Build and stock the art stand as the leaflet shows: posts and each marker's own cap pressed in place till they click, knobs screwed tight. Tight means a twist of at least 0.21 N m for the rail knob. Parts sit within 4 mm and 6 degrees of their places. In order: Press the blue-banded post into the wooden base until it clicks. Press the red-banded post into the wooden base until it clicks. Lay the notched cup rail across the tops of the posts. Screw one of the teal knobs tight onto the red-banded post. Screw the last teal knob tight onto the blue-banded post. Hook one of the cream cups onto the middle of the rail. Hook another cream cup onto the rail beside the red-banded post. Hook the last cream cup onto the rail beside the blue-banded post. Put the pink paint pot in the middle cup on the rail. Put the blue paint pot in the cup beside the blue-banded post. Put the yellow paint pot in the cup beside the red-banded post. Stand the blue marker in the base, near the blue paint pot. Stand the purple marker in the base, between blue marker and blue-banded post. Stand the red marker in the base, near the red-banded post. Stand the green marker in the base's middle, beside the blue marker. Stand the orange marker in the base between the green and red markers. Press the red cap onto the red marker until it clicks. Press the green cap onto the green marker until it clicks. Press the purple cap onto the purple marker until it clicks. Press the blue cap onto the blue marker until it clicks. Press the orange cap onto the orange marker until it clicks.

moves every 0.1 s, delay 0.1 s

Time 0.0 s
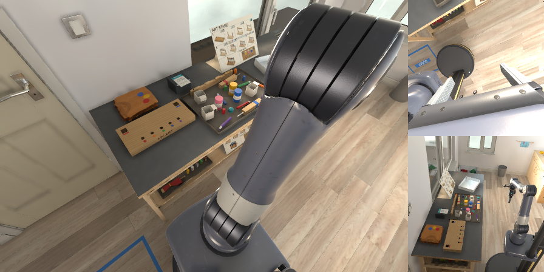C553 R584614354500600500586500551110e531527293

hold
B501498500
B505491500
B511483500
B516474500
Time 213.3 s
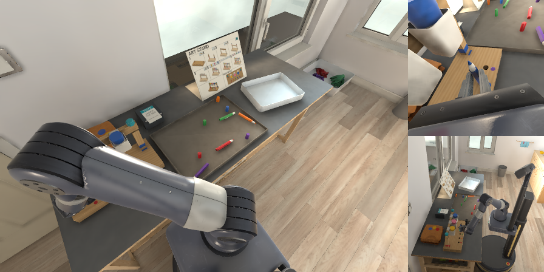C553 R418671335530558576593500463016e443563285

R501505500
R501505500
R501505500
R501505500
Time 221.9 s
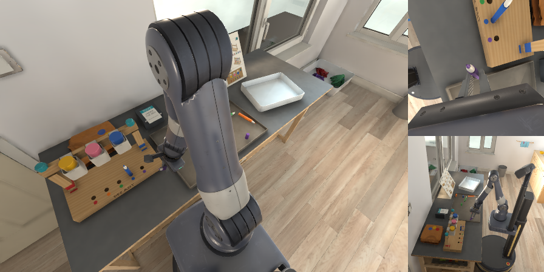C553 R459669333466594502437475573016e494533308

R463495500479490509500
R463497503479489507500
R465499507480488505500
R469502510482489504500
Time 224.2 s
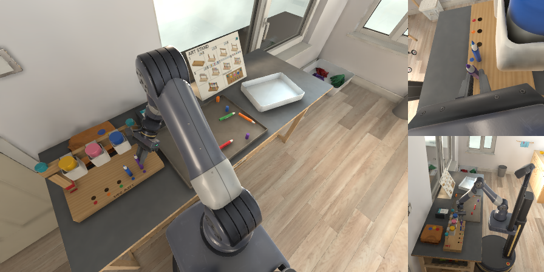C554 R429674343462576447419501559016e477558335

R501505499
R501505500
R501505500
R501505500
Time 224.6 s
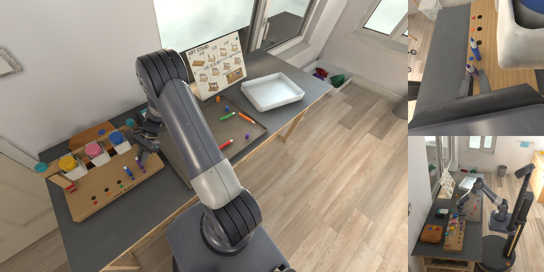C554 R429676343462576447419501559016e477559336

R501505500
R501505500
R501505500
R501505499
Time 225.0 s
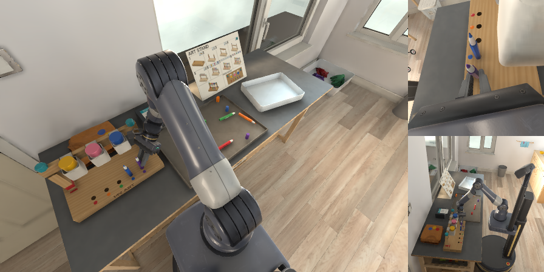C554 R429679343462576447419501559016e476561337

R501505499
R501505499
R501499499
hold
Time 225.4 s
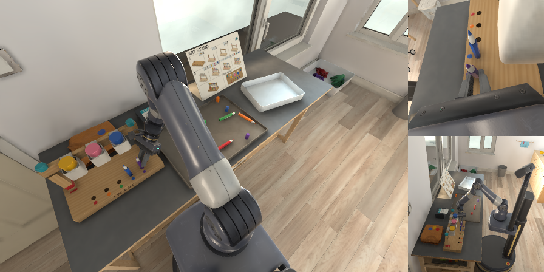C553 R429680343462576447419501559016e475562338

hold
hold
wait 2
R500499500500500500510
hold
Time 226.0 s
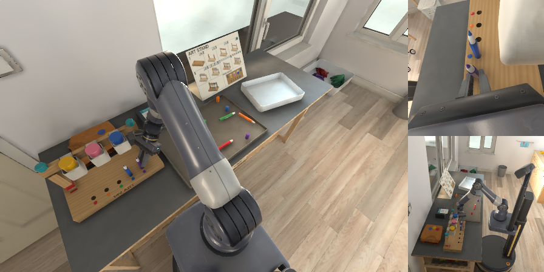C554 R429680343462576447419501559017e476562338

hold
hold
R503496502
R507489507
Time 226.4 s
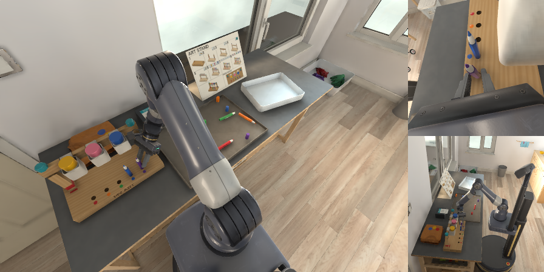C554 R429680343462576447419501559026e476562338

R513482512
R521479516
R532480520501502500510
R545484522502504501500
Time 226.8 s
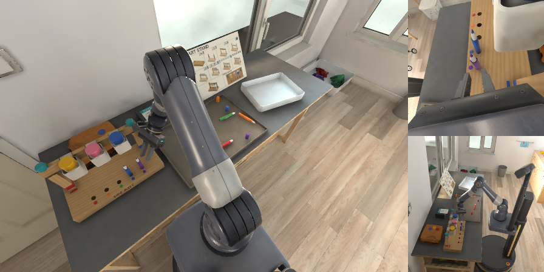C554 R436672349462576448420501560026e481558337

R554489523502505500500
R556493521502505499500
R558496521502506499500
R559499520502506499500
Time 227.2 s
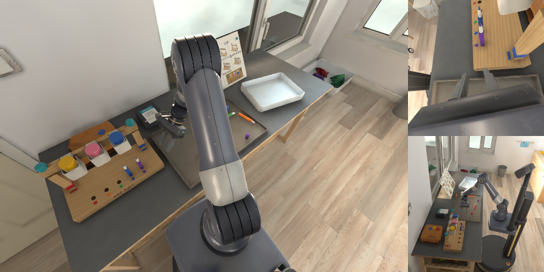C554 R459668358458578453425499566036e495553339

R560501520502506499500
R559502519501506498500
R560504518501506498500
R560507518501506498500
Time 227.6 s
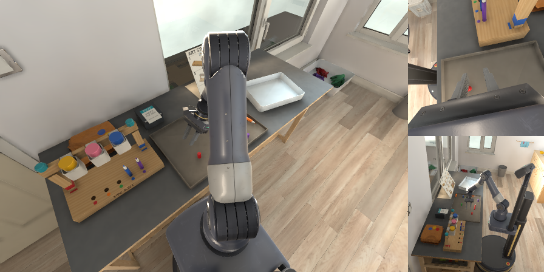C554 R484668367455579459431499573036e511552342

R559510518501506498500
R559512517500507498500
R557514516500506498500
R553517515500505498500
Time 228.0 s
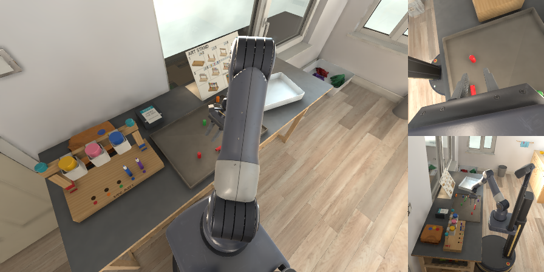C554 R509673374453580464439500579036e526556345

R544519512500504498500
R534521509
R522519506500501499500
R511516503
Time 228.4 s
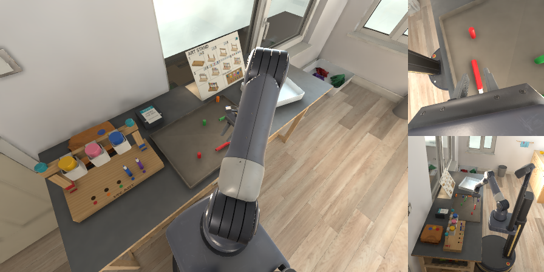C554 R527681379452581466443501582036e538565349

R504511501
hold
hold
hold
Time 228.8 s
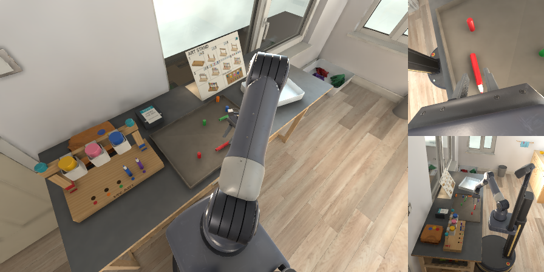C554 R529685380452581466443501582036e541569351

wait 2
R499500498
hold
R499499499
hold
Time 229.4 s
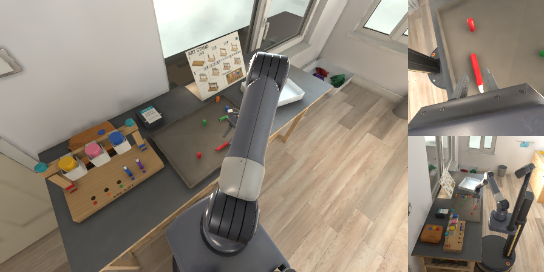C554 R528685380453581466443501582036e540569351

hold
R500510499500500500495
R500520499
R500521499
R500516499
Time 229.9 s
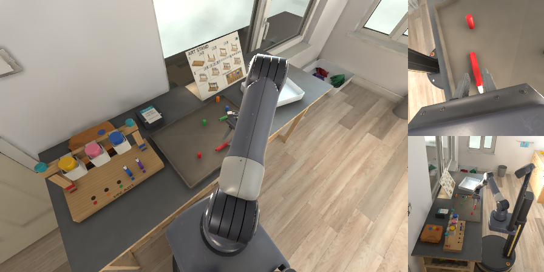C554 R528689379452581466443501582031e541572353

R500509499
R500503499
hold
R500499500501500500477
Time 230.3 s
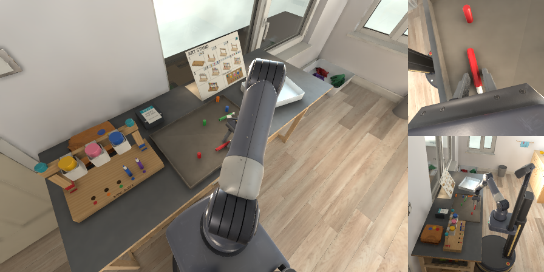C554 R528694379452581466443501582031e541575355

hold
hold
hold
hold
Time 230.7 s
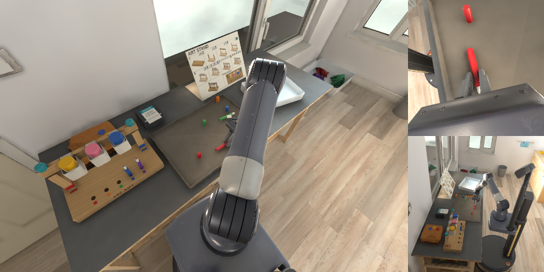C554 R528694379452581467443500582016e541575354

hold
R500489499
R498478498
R491467494502499500500
R482462490504498500500
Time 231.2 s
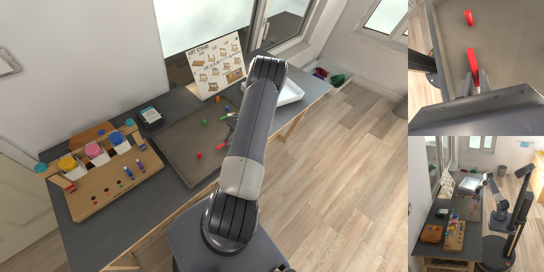C554 R528689379453582467443500582016e541571353

R470462484509496500500
R461466480514494501500
R456471478518492500500
R456476478521491500500
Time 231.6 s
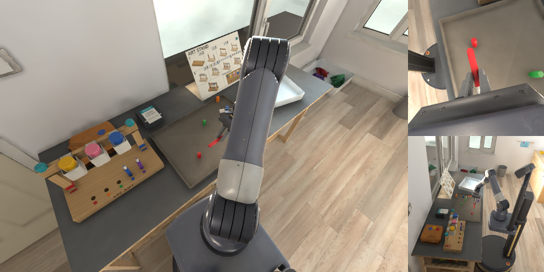C554 R516674373454585476438489578016e532553341

R454479477524490500500
R452480477525489499500
R449482476525489497500
R448483475524489496500
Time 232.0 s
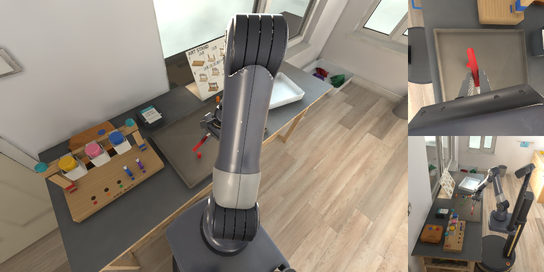C553 R496664364457590500428466560016e519537323

R451485475521490495500
R456487478518492495500
R460489480515493495500
R463491481513494495500
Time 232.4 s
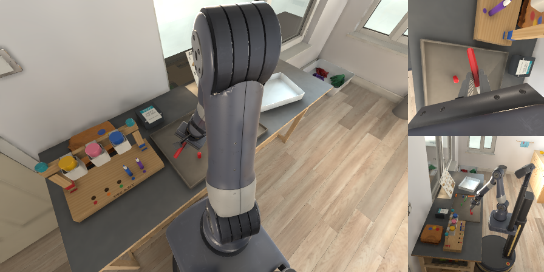C553 R475658354463590523417457536016e508529305

R464492482513495496500
R465492483513495496500
R466492483513495496500
R464492483513495497500
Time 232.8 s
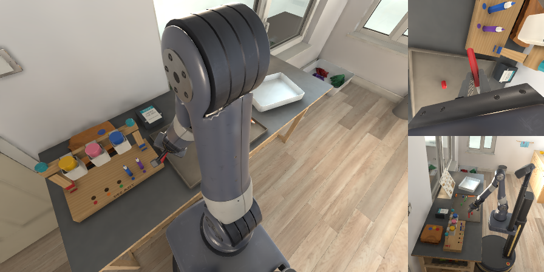C553 R460655346468587538411458520016e502528296

R463493482512495498500
R461493481513496497500
R458494480514496496500
R456495478514495495500
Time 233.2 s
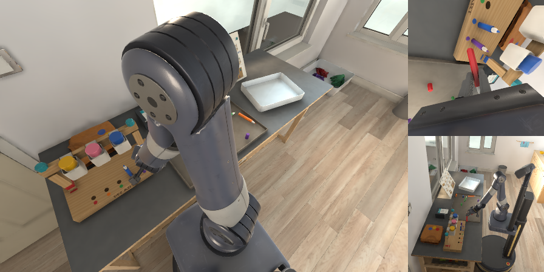C553 R444652339469579553408460506016e493529290

R452496476515495494500
R448497473515496491500
R446500471514497489500
R448502471513498487500
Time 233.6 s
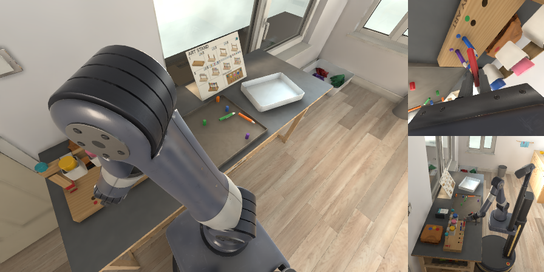C553 R423651329473569568405471492016e476534283

R450505472511498487500
R453508474509498489500
R457513476507499491500
R461519478505499493500
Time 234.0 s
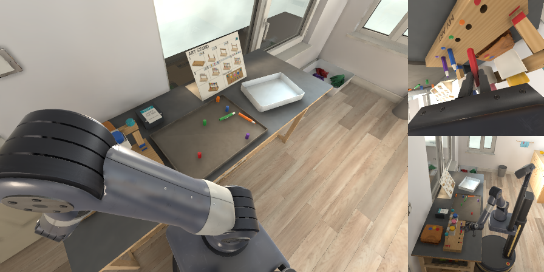C553 R401653316484560578401491486016e457547273

R469524483502499495500
R480525489501499497500
R489522494
R497517498
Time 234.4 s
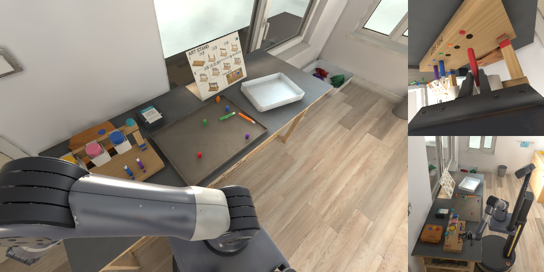C553 R387663309488558581401501485016e445561268

R500508500
hold
R501499500
hold
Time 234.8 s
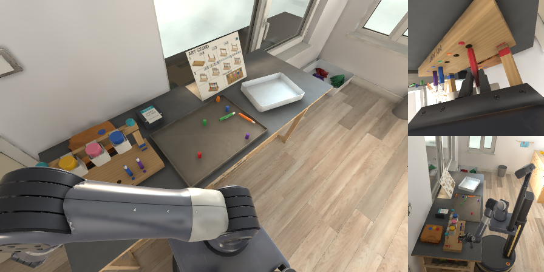C553 R386668308488558581401501485016e442565267

hold
hold
R501500501
R502500501
R502499501
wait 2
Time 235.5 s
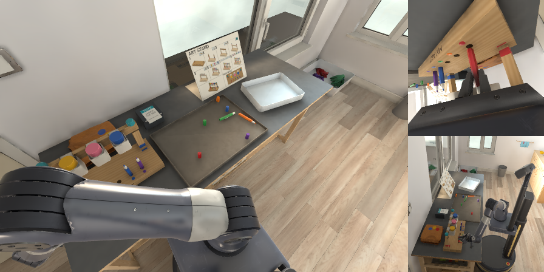C553 R386668308488558581401501485016e442564267

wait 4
R501501500
R500502501
R500504501
R501505501
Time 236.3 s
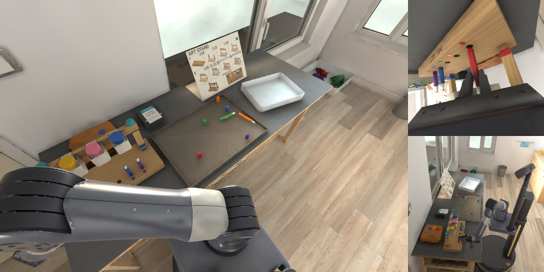C553 R386668309488558581401501485016e442565267

R501505500
R501505500
R501505500
R501505501
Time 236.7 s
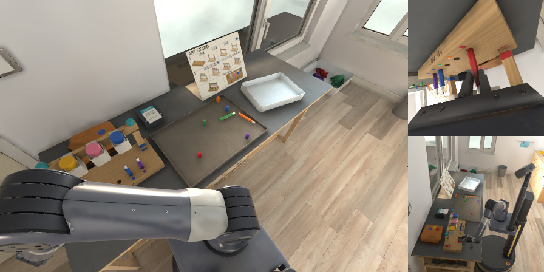C553 R386671309488558581401501485016e441567267

R501505501
R501505500
R501505500
R501505500
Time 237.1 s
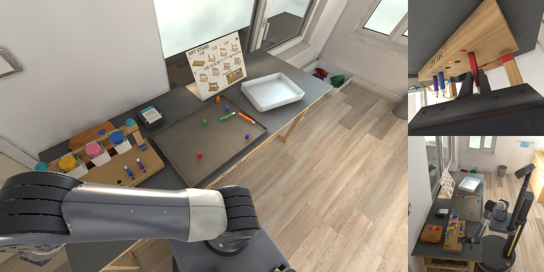C553 R386673309488558581401501485016e440568267

R501505500
R501505500
R501505500
R501505500
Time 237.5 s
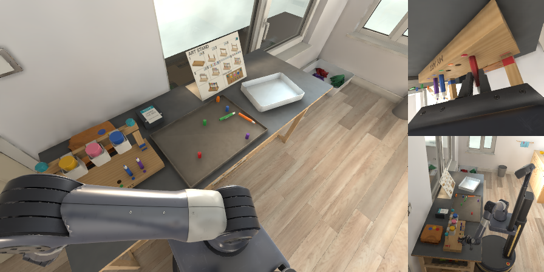C553 R386676309488558581401501485016e439570267

R501504500
R501499500
hold
hold
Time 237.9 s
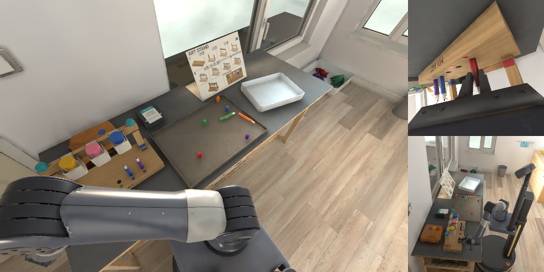C553 R386677309488557581401501485016e438571267

hold
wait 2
R501499500500500500510
hold
hold
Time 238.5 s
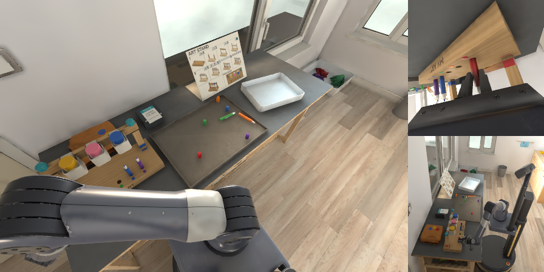C553 R386677309488558581401501485022e438571267

hold
hold
R501496495
R503490487500500500510
